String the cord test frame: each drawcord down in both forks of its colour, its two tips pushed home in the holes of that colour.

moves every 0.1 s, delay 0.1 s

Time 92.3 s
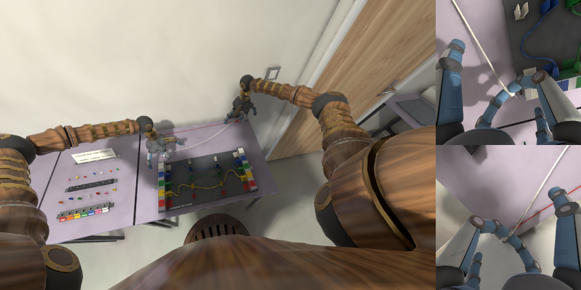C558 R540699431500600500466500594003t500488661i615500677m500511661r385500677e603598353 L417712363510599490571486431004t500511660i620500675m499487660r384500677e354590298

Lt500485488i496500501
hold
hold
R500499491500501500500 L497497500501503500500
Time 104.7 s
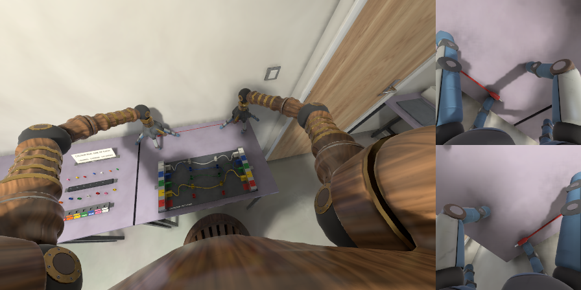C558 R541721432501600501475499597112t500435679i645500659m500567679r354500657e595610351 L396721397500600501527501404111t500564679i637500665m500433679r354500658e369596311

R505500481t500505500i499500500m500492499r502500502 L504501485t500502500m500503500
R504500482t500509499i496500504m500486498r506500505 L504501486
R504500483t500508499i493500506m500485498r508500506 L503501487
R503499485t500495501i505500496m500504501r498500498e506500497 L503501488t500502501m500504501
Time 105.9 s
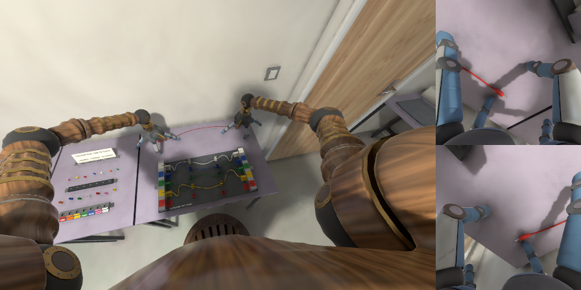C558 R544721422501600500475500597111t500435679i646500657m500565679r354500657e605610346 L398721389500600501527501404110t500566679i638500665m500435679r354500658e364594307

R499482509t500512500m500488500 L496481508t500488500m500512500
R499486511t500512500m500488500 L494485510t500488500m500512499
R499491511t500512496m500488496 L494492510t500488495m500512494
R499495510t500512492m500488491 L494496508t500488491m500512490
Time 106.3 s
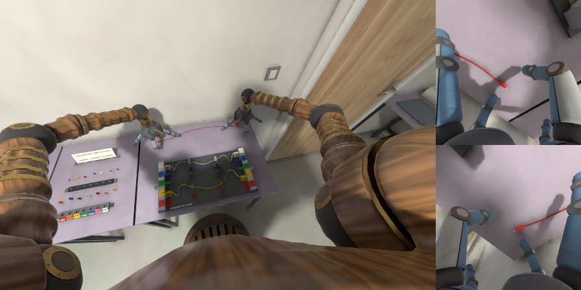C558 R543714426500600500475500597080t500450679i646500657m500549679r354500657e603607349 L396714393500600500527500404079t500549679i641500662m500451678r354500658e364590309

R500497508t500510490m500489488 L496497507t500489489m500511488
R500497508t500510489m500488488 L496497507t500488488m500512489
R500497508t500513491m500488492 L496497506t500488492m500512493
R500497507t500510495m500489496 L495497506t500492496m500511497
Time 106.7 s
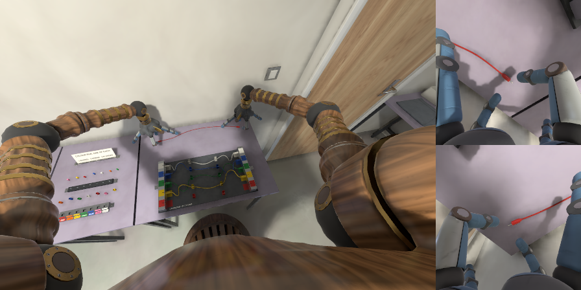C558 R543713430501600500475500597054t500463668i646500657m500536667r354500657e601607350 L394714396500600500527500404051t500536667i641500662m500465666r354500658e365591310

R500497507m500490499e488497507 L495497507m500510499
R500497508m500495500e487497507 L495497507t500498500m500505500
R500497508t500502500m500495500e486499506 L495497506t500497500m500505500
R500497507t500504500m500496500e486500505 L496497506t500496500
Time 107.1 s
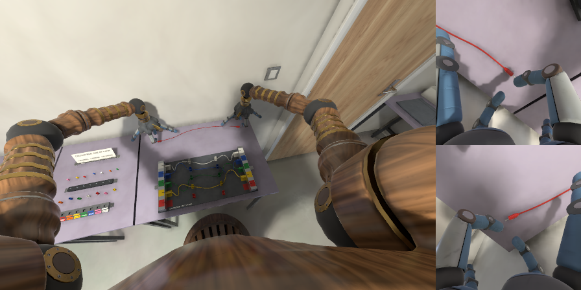C558 R543712434500600500475500597032t500473663i646500657m500524663r354500657e597605352 L392712400500600500527500404031t500527663i641500662m500477663r354500658e367591311

R500498504t500506500e489500504 L498498503t500496500m500503500
Rt500505500 L499499500t500499500m500501500
Rt500503498i499500501m500494497r501500500 Lt500493496i503500498m500511493r503500502
Rt500509493i494500505m500484489r504500503 Lt500498500i505500496m500501500r500500499
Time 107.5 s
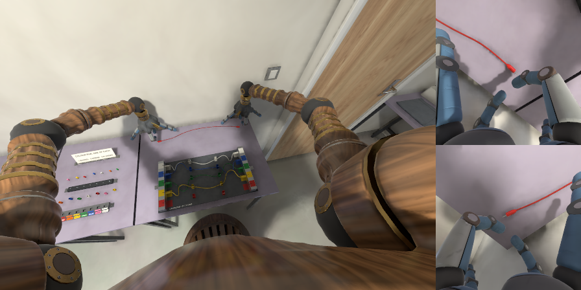C558 R543712436501600500475500597022t500479663i646500657m500520663r354500658e596605353 L391712402500600500527500404024t500523663i641500662m500480663r354500658e368591312

Rt500501500i500499500m500501500r500500499 Lt500497498i503500497m500505497r501500500
Ri501500499m500505503 Lt500500502i502500498m500495503r497500498
Rr497500498 Li502500498r498500499
Li505500496
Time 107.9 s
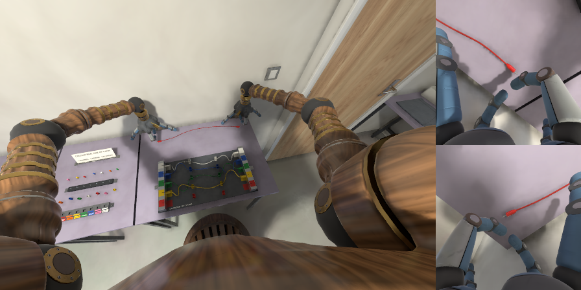C558 R543712436501600500475500597015t500481662i644500659m500516660r356500658e596605353 L390712402500600500527500404016t500520661i643500661m500484661r355500658e368591312

hold
R498500497500503500500 L502500497i502500498
R496502495500507500500 L505502496500499500500
R493505492500511500500 L508505494
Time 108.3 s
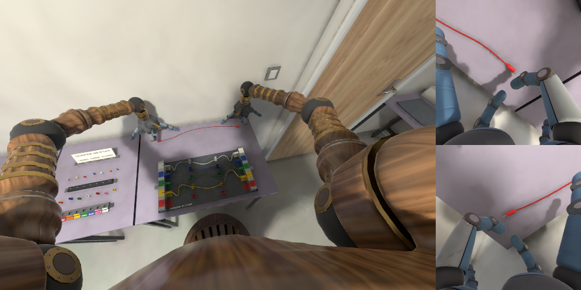C558 R543712436501600500478500598020t500480663i646500658m500519663r354500657e596605353 L391713401500600500527500404020t500520663i646500657m500480663r354500657e368591312

R491507491500514500500 L510507492500498500500
R490508490500515501500 L510508490
R491510490500514501500 L510510491500498500500
R494515493501510500500 L507515494
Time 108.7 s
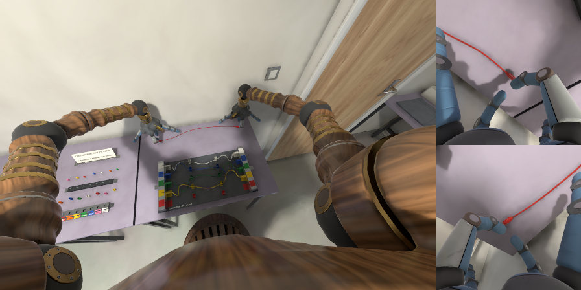C558 R539716432500600500499500600020t500480663i646500658m500519663r354500657e595609351 L395716398500600500530500404020t500520663i646500657m500480663r354500657e368593311

R496520496e484509502 L504520496
R499519498500501500500 L501520498
R501515499 L500516499
R500509498 L500508499501500500500
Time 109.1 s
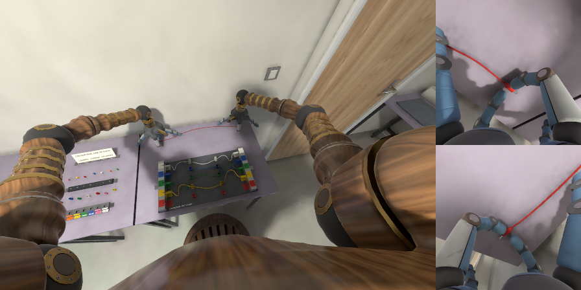C558 R538724431500600500506500600020t500480663i646500658m500519663r354500657e591613351 L397725397500600499530499405020t500520663i646500657m500480663r354500657e372599312

hold
hold
Rm500501501
Rt500501501m500499501 Lt500499501m500501501
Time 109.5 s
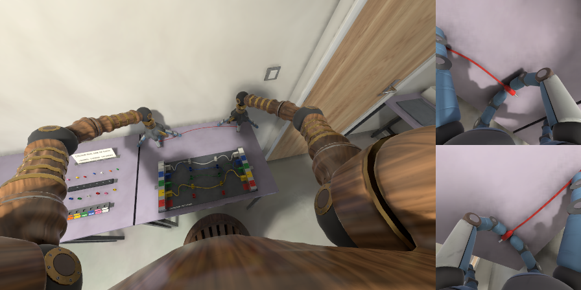C558 R537726432500600500506500600019t500481662i646500658m500519662r354500657e591613351 L396726398500600500530500405018t500519662i646500657m500481662r354500657e372599312

Rt500504501m500496501 Lt500496501m500504501
hold
Rt500504500m500495500 Lt500496501m500504501
Rt500505500m500495500 Lt500496501m500504501
Lt500496501m500504501
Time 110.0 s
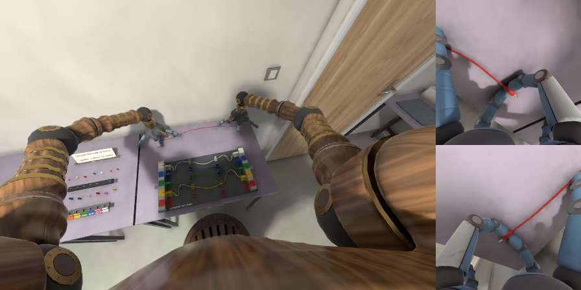C558 R537726432500600500506500600008t500486662i646500658m500514662r354500657e591613351 L396726398500600500530500405008t500513662i646500657m500485663r354500657e372599312

Rt500502498i499500501m500496497r501500501 Lt500495496i497500502m500509493r503500502
Rt500509491i495500504m500484486r504500503 Lt500488488i493500506m500520481r506500505
Rt500516484i492500506m500474475r507500506 Lt500482481i492500506m500529470r508500506
Rt500519483i492500506m500471472r508500506 Lt500483484i492500506m500527474r508500506
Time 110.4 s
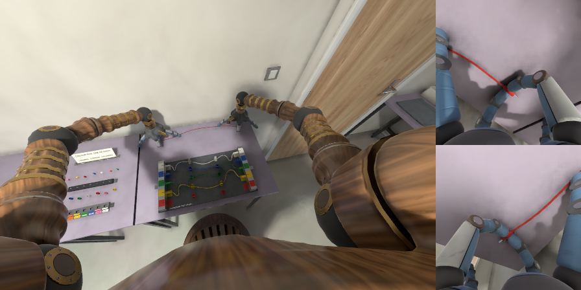C558 R537726431500600500506500600005t500488661i644500659m500512661r357500660e591613351 L397726398500600500530500405004t500511661i642500661m500487660r358500660e372599312

Rm500472475r508500506 Lt500483485i492500506m500527476r508500506
R501492498t500518485i492500506r508500506 L501493498t500483486i492500506r508500506
R500485499r508500505 L501485499i492500506r508500506
R498477499i492500506r508500505 L502477499t500483485i492500505m500527475r508500505
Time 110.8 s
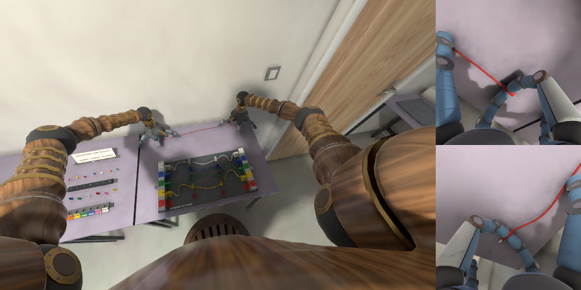C558 R537723431500600500506500600003t500488661i637500664m500511661r367500668e593612351 L397723397500600500530500405004t500511661i634500667m500488660r365500666e370597312

R498472498i492500505m500473474r508500505 L502472499i492500505r508500505
R499474498i492500505r508500505e502487506 L502474499i492500505r508500505
R499481499i492500505r509500505 L501481499i492500505r508500505
R499490499i493500504r508500504 L501490499i491500505r509500505
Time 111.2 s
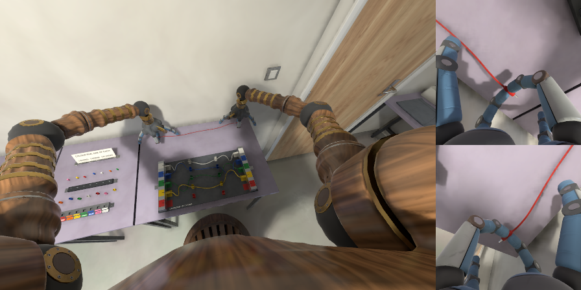C558 R537714431500600500506500600003t500488661i629500669m500511661r376500673e596608351 L397714398500600500530500405004t500511661i626500672m500488660r373500671e367591311

R500496499i493500504 Li492500504r509500504
Ri493500504r505500502 Li494500503r508500504
hold
Ri494500503
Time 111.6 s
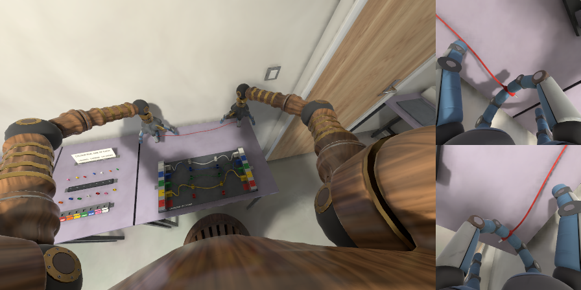C558 R536712431500600500506500600003t500488661i620500675m500511661r384500677e597607352 L398713398500600500530500405004t500511661i617500677m500488660r384500677e367590311

R500498497 L500498498
R501496490 L500496493500501500500
R503494481500498500500 L501494486500502500500
R506490468500496500500e524498489 L501490477500504500500
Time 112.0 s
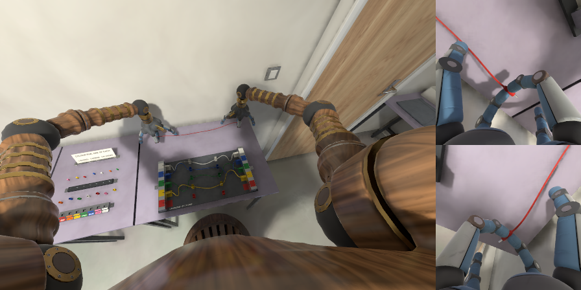C558 R537711428500600500505500600003t500488661i616500676m500511661r384500677e598607351 L398712396500600500529500404004t500511661i617500677m500488660r385500677e366589310

R508487456500495500500e532496485 L501486470500505500500e482492485
R508485450500495500500e533496483 L502484467500506500500
R508485448499495500500e531496482 L502485466500506500500
R508485449499495500500e529497481 L501485465499506500500
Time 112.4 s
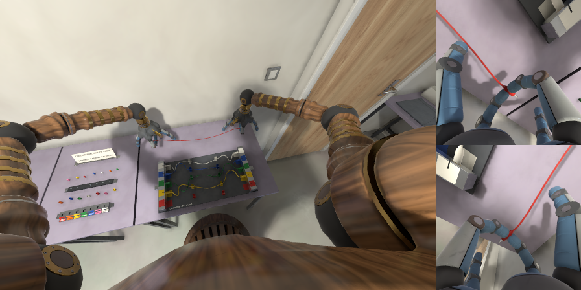C558 R540706410500600501498499600003t500488661i616500677m500511661r384500677e613605344 L398706384500600501522501402004t500511661i617500677m500488660r385500677e357584304

R509486449499495500500e528495481 L501486465499506499500
R509488448498495500500e526496480 L503488463499505499500
R510491447498496500500e524498479 L505490459499504500500
R510495446e523499478 L507494454499503500500
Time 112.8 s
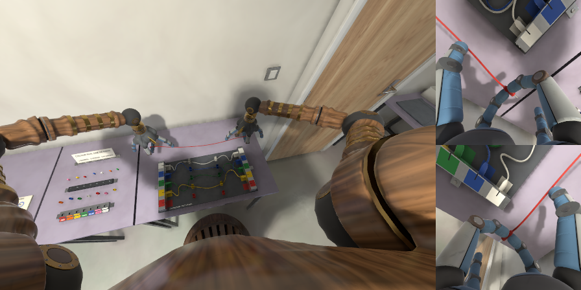C558 R544700385500600501490499599003t500488661i616500677m500511661r384500677e631603331 L400700366500600501513501401004t500511661i617500677m500488660r385500677e347575293

R511498446499499500500e522499477 L508497451
R512500447 L510500449
R512501447 L511502448
R512502447 L511502447e489501479
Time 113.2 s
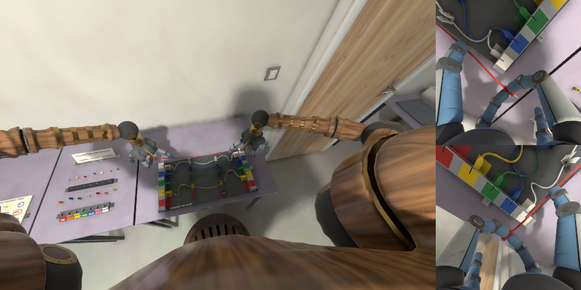C558 R549700365500600501489499599003t500488661i616500677m500511661r384500677e639602323 L403700347500600501512501401004t500511661i617500677m500488660r385500677e342573285

R512502448 L511502447e488504476
R512502447 L511502447e490506477
R512502447 L511502447
R512502447e515498472 L511502447
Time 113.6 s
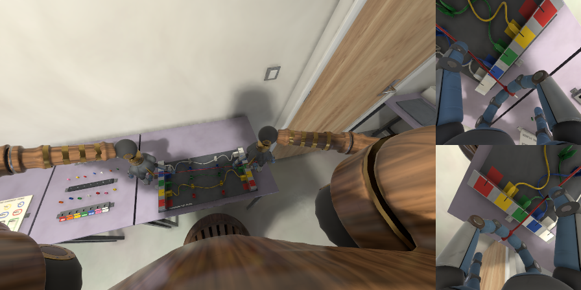C558 R555701339500600501489499599003t500488661i616500677m500511661r384500677e650604305 L409701321500600500512500401004t500511661i617500677m500488660r385500677e336575272

R512502448e513497473 L511503447
R511503449e512498472 L510503449
R511505452 L509505453
R508513468 L507514467
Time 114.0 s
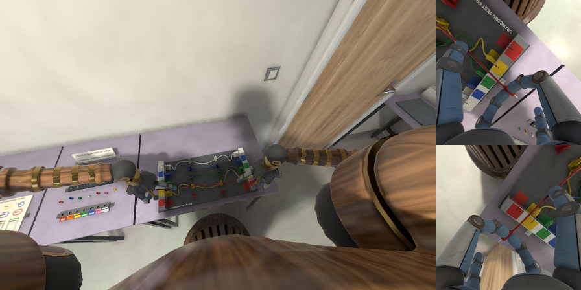C558 R560702318500600501489499599003t500488661i616500676m500511661r384500677e656602292 L414702300500600500512500401004t500511661i617500677m500488660r385500677e332579261

R503521485 L504522484e501521493
R496520496 L505519496
R489511500 L510511500
R479504502 L522504497
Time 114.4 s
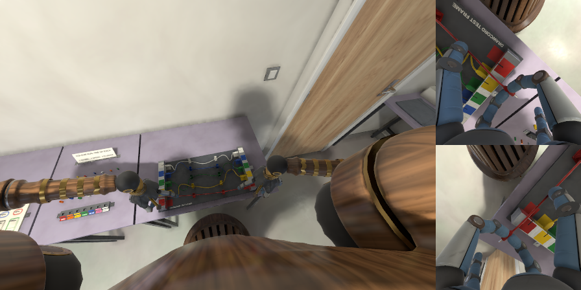C558 R559709314500600500489500599003t500488661i616500677m500511661r384500677e656606290 L416710296500600500512500401004t500511661i617500677m500488660r385500677e333586260

R469501503 L532501494
R462500504 L538499493e515530518
R461500505 L539500493e518533518
R468507504 L532508494
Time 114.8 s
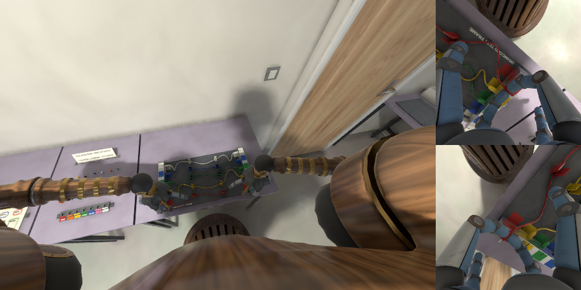C558 R545710316500600500489500599003t500488661i616500677m500511661r384500677e647617297 L430710294500600500512500401004t500511661i617500677m500488660r385500677e338596266

R479516503 L521516496
R490519500 L511519498
R497517499 L504517498
R500511499 L500511499
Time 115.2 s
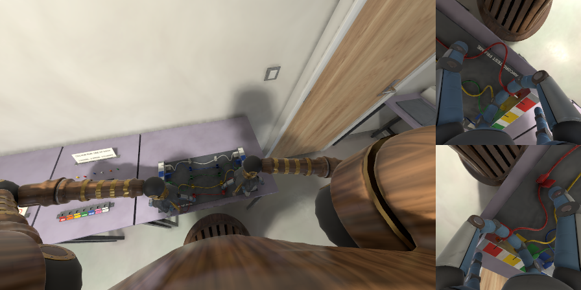C558 R537718317500600500489500599003t500488661i616500677m500511661r385500677e638627302 L438718293500600500512500401004t500511661i617500677m500488660r385500677e345608271

hold
hold
L500499499
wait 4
R500500499 L500500499
Le500502498
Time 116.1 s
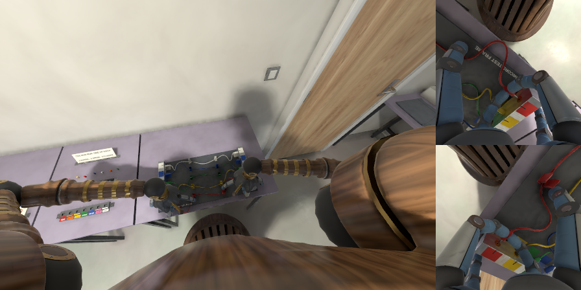C558 R537719317500600500489500599003t500488661i616500677m500511661r385500677e638627302 L438719293500600500512500401004t500511661i617500677m500488660r385500677e345608271

hold
hold
R502499499 L498500499
R504499500 L495500499
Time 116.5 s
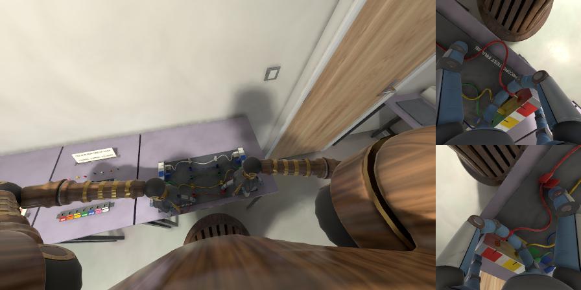C558 R538719317500600500489500599003t500488661i616500677m500511661r385500677e638627302 L438719293500600500512500401004t500511661i617500677m500488660r385500677e345608271

R505499500 L494499499
R505499500 L495499498
hold
hold
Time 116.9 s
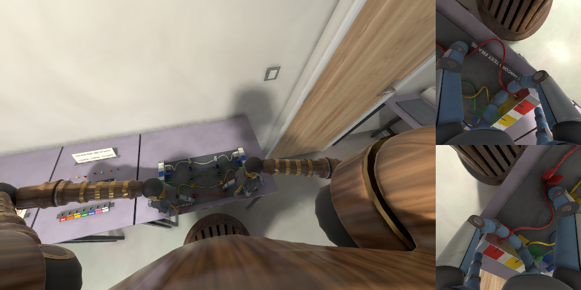C558 R539719317500600500489500599003t500488661i616500677m500511661r385500677e639625301 L436719293500600500512500401004t500511660i617500677m500488660r385500677e343607270

hold
R504500499 L496500500
R508500498 L493500501
R509500499 L492500500501496500500
R507500500 L492500500501491500500
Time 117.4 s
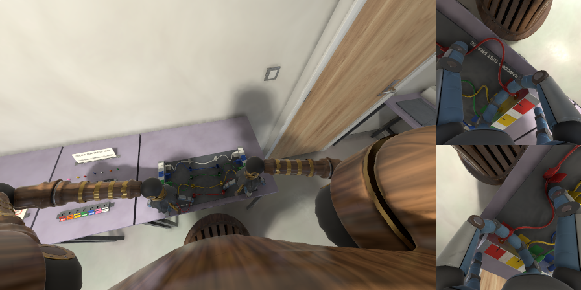C558 R541719317500600500489500599003t500488661i616500677m501511661r385500677e640624300 L435719293500600500512500401004t500511661i617500677m500488660r385500677e343606269

R507500501 L491500499500489501500e495505482
R508500502 L490501499500489501500
R507500502 L490501499500492501500
R507500502 L491501499
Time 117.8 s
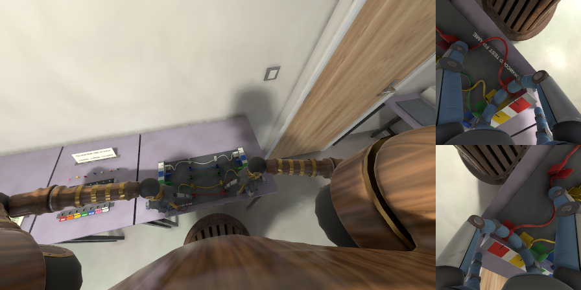C558 R542719318499600500489500599003t500488661i616500677m504511661r385500677e642623300 L432719293500600500527500404003t500511660i617500677m504488660r385500677e341608262

hold
L495501500500501500500
R505500501 L496501500500505500500
R503500501 L497501500500509500500
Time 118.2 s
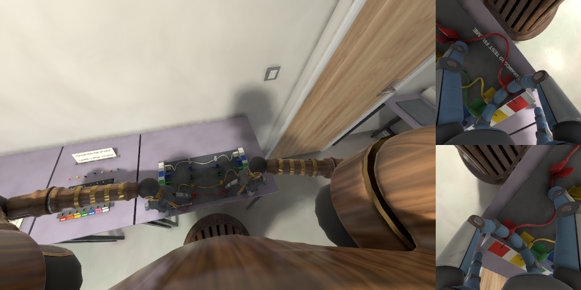C558 R543719318500600500489500599003t500488661i616500677m504511661r385500677e642623300 L432719293501600500527500404003t500511660i617500677m504488660r385500677e341607263

R501500500 L499501501500511500500
R500500500 L499501501500511501500
L499501501500507500500
L499500501500503500500
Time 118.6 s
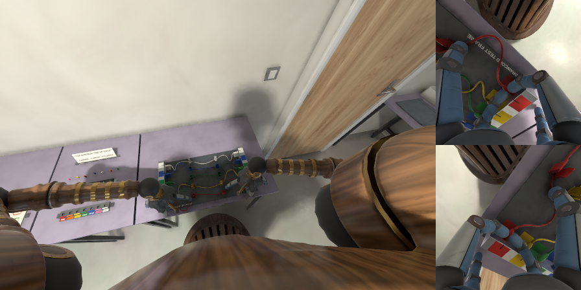C558 R543719318500600500489500599003t500488661i616500677m504511661r385500677e642623300 L432719293500600500514500401004t500511660i617500677m501488660r385500677e342604268

hold
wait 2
R500499499t500516488i499500501m496476479 L500500500t500485488i498500501m499524480
R499499499t500512491i498500501m496481484r502500501 L501500500t500488491i497500501m499519485r502500500
R498499499t500509494m496485489 L502500500t500491494m499514490e501504498
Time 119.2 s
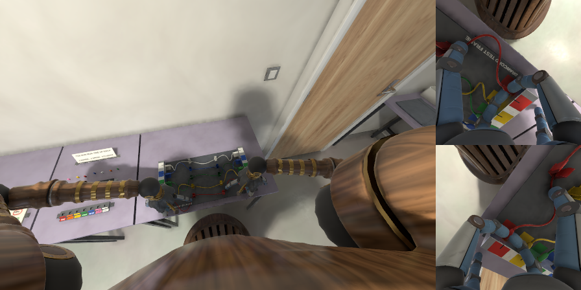C558 R543719318500600500489500599003t500488661i616500677m504511661r385500677e642623300 L432719293500600500512500401004t500511660i617500677m501488661r385500677e342604269

R498500499t500508495m497488491 L503500500t500493495m499512491r501500500e501504498
Rt500506496m497489493r499500500 Lt500494496m500510493r499500500e501502501
Rt500506496i501500500m498491493 Lt500495497i501500500m500509494r498500500
Rt500505496m498491494 Lm500508495
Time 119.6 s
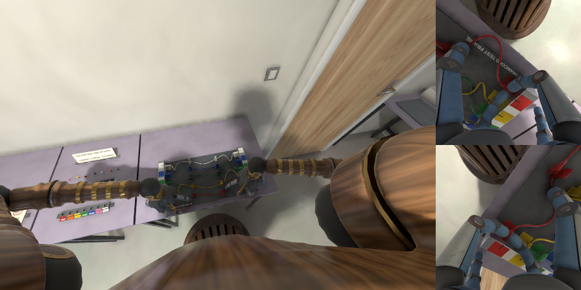C558 R542719318500600500489500599004t500488662i614500677m502512662r385500678e642623300 L433719293500600500511500401005t500512661i614500678m500488661r386500677e342605269

Rt500505497m498492495 Lt500495497m500507495
Lt500496497
Rt500504497m498493495 Lt500496498m500507496
Lm500506496
hold
Rt500504498i501500499m498494496r500500499 Lt500496498i501500499r499500499
R498500498t500498499i508500496m498500498r492500496 Lt500502499i508500496m501500498r492500496
Rt500488501i519500489m498512500r483500491 Lt500513501i520500488m501489500r481500489
R499500499t500481502i520500488m498519501r477500486 Lt500519502i523500486m501481501r480500488
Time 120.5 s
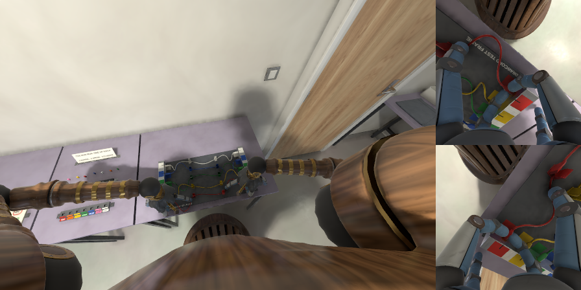C558 R542719318500600500489500599006t500487662i617500676m502513662r383500677e642623300 L433719293500600500511500401006t500513662i617500677m499487662r383500676e342605269

R500499499t500483502i516500489m499519502r481500487 Lt500517501i519500487m500481502r484500489
Rt500491500i513500490m500516503r485500488 L500499500t500509500i513500491m500483503r487500491
Ri509500493m500515504r490500492 L499500501i508500493m499485504r491500493
Rm500513504 Lm498487504r493500495
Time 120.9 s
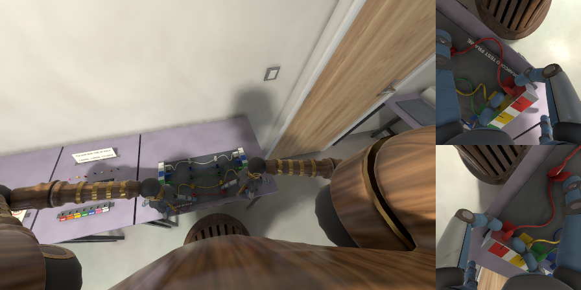C558 R542718317500600500489500599039t500468663i640500662m500527660r358500660e641624300 L433719293500600500511500401041t500532663i643500660m502472660r359500662e342605269

Ri504500498m500513504 Lm498489504r496500497
Ri503500498m500512505 Lm497492504
R501500500 L499499500
R501491500 L499491500m496493504
